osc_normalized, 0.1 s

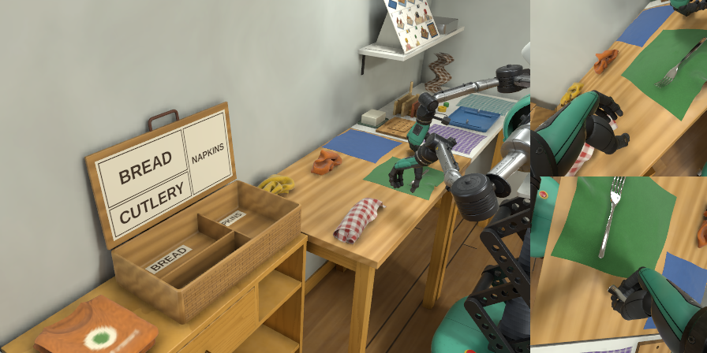R 480 -222 853, -15 -64 -75, 39 66 -64, 0, tips 15 42 124, 21 52 126, 4 51 125, -12 57 122, -28 52 110. L 399 171 881, 0 0 -100, -97 25 1, 35, tips 15 -22 124, 21 -72 125, 4 -72 125, -13 -73 122, -28 -74 109. Base. Camera -127 1665 1712, 53 -71 -46, -80 -60 0

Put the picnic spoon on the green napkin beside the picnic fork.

[-0.003, 0.001, 0.004, -0.021, -0.064, -0.008, 1.00, 0.000, 0.000, 0.000, 0.000, 0.000, 0.000, 0.000, 0.000, 0.000, 0.000, 0.000, 0.000, 0.000, 0.000, 0.000, 0.000, 0.000, 0.000, 0.000, 0.000, 0.000, 0.27, 0.000, 0.000, 0.000, 0.000, 0.000, 0.000, 0.000, 0.000, 0.000, 0.000, 0.000, 0.000, 0.000, 0.000, 0.000, 0.000, 0.000, 0.000]
